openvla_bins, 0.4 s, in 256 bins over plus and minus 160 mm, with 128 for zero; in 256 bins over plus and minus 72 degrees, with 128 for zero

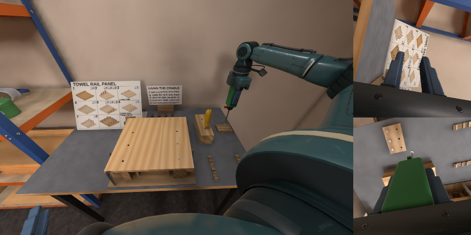R 272 -90 583, 0 79 61, 6 61 -79, 42. L -394 278 343, -51 -52 69, -2 -79 -61, 26. Base. Head -32 38. Camera 542, 0 -79 -62

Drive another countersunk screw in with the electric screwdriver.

62 129 77 128 128 128 74 128 128 128 128 128 128 60 128 128 128 128 128
